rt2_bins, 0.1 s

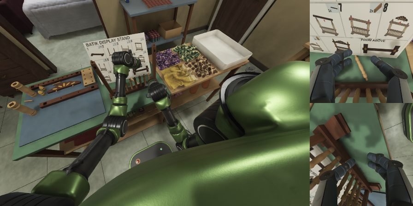R 495 -174 67, 38 9 -92, -87 38 -32, 28, tips 0 -23 145, 12 22 147, -12 22 147. L 698 -139 128, 59 2 -81, -13 -99 -11, 44, tips 0 31 145, 12 -30 146, -12 -30 146. Base. Head -26 61. Camera 92 -30 673, 43 -21 -88, -43 -90 0

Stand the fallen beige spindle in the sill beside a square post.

0 128 128 128 128 128 128 197 128 128 128 128 128 128 128 128 128 126 130 121 123 146 144 166 128 128 128 128 128 128 128 128 128 128 128 128 128 128
